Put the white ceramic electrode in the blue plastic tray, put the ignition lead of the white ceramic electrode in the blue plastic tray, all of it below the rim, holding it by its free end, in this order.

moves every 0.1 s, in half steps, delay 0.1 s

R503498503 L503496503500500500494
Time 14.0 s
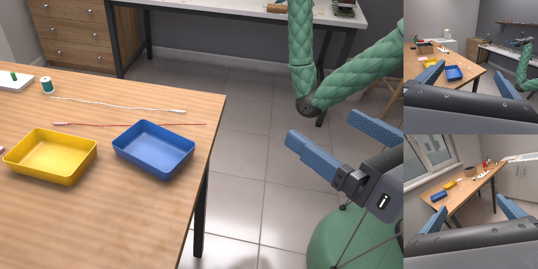C541 R536568518416519450450504586110e613672506 L540559331446507584584512553110e640657263

L494504516498496496500
L479514537495490491484
R502498501 L463524563490484484500
L450532578488478477490e455454470
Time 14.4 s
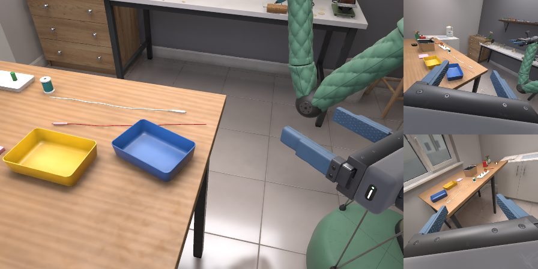C541 R536568518416519450450504586110e613672506 L536562337442513580581508558094e638653259

L444538589488474474500e433450477
L443540593486474473489e413454495
R503498503 L444540591486474473500e398462513
L444538591486474473490e385470534
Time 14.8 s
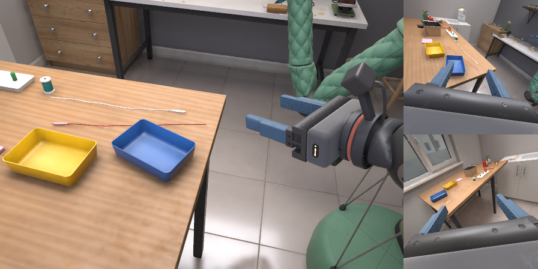C541 R536568518416519450450504586110e613672506 L524571356433532567571500571073e622644258

L448538590485474474500e381480554
L447538591485474474490e375486575
L447538591486474473500
L446540593486474473490
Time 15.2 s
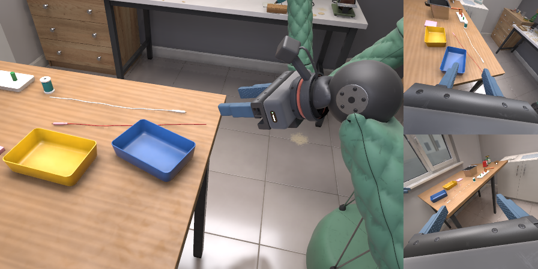C541 R536569518416519450450504586110e613672506 L512580373430550551556495583053e598641271

L448536590486474473500
L451538589486474473490
L451536589488476474500
L451538592487476476497e410448576
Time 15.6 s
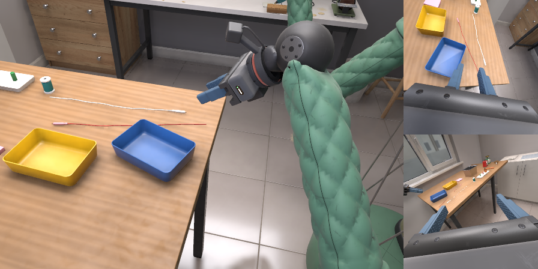C541 R536569518416519450450504586110e613672506 L501588392434567533539494592033e577637292

L452542588485474474500e410412545
L454546579485474474500e416396531
L458560575488476474500e428404533
L462572567489476475500e439412532
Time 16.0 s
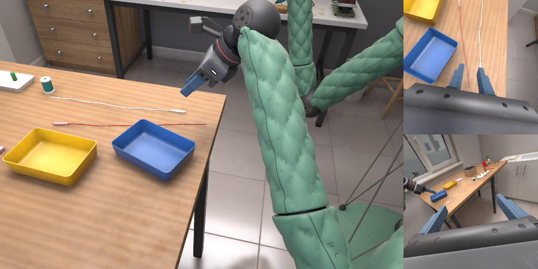C541 R536569518415519450450504586110e614672506 L491599409443581514522498598030e560618300

L471578554493482481500e459444531
L478572539e485492527
L487560525
L491540514
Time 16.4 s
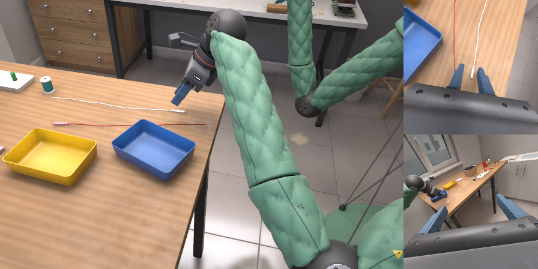C541 R536569518416519450450504586110e613672506 L486614418449586506513501599030e555613305

L498520506
L502508501
hold
hold
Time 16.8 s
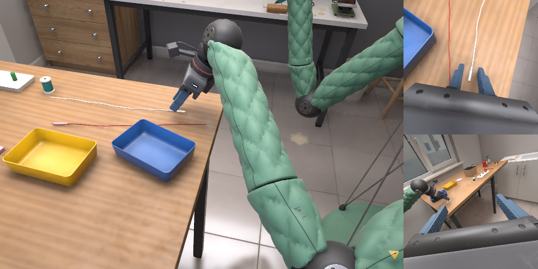C541 R536569518416519450450504586110e614672506 L485617419449586507514500599030e555614306

L501496498
hold
hold
L503494497
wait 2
L503496500
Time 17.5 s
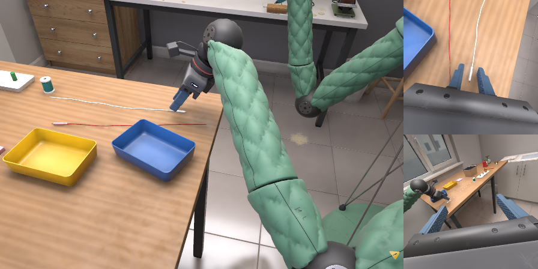C541 R536569518416519450450504586110e614672506 L485617419449586507514500599030e555614306

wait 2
L503500500
L503504503
L505508507
L505508507
L503506503
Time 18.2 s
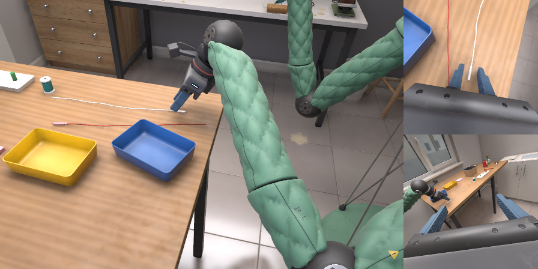C541 R536569518416519450450504586110e614672506 L486618420449586507514500599030e556615306

L503506500
L501508498
L501510498
L501510498
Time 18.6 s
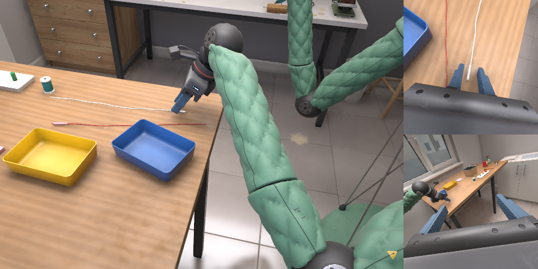C541 R536569518416519450450504586110e614672506 L486620421449586507514500599030e556616306

L503510500
L501510498
L501510498
L501498498
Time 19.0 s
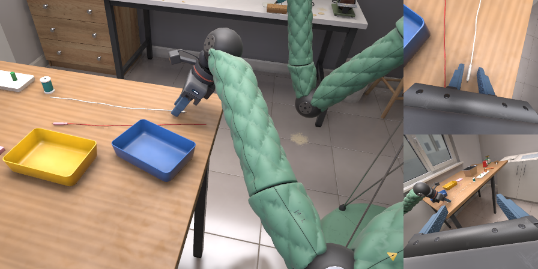C541 R536569518416519450450504586110e614672506 L486623421449586507514500599030e557617306

hold
hold
hold
hold
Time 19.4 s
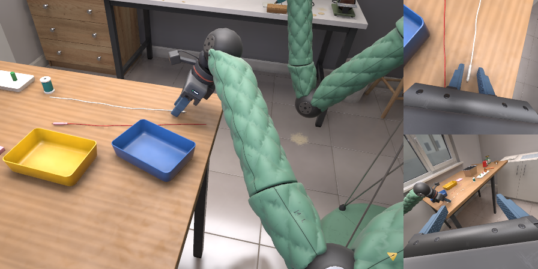C541 R536569518416519450450504586110e614672506 L486623421449586507514500599030e557617306

hold
L503498497500500500470
hold
hold
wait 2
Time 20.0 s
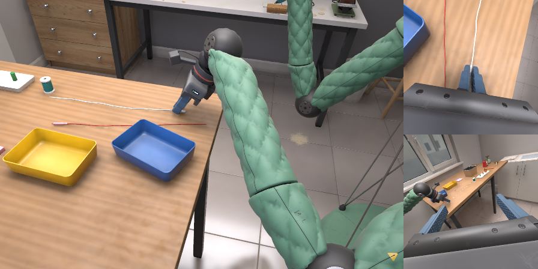C541 R536569518416519450450504586110e614672506 L486623421449586507514500599006e557617306

L501482496
L501458493
L503434481500498500500
L503418466e487456484
L502412447501496498500e488430456
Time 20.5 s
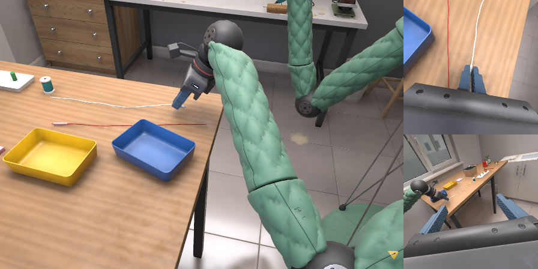C541 R536569518416519450450504586110e614672506 L486614418449586507513500599006e555611304

L503418434504496498500e497432445
L502426426507496498500
L503436419508498496500
L502444413508498496500
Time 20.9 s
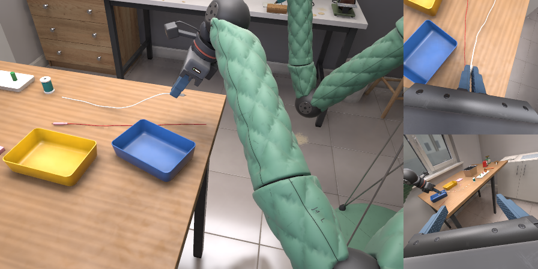C541 R536568518416519450450504586110e614672506 L486598405450586508511497599006e556600292

L502450410508496496500
L504454417508496496500
L504460430507498498500
L502472454506498500500
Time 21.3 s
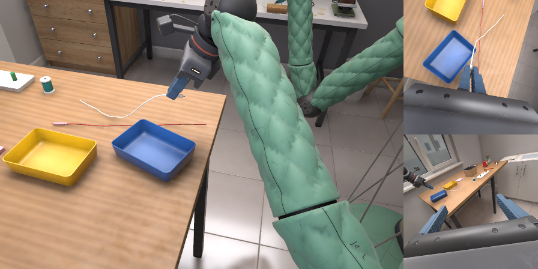C541 R536568518416519450450504586110e614672506 L486589388452587512508491599006e562597279

L501486480
hold
hold
hold
